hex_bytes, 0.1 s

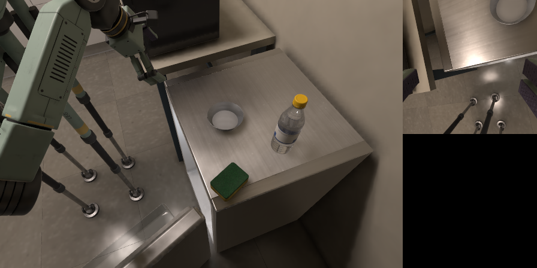R -142 402 515, 34 88 33, 11 31 -94, 120. Camera 1491, -5 83 56, 100 6 0

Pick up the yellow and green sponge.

89E92181A86681A731000
